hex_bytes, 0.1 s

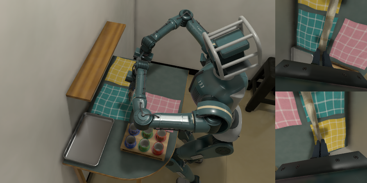R 32 1125 1113, -25 97 7, -94 -26 24, 2. L -12 1122 918, -25 96 7, 94 26 -23, 9. Base. Camera 2064, 2 78 62, 100 -2 0

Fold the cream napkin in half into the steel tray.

800800800800800800FFF800800800800800800F497F78C5800
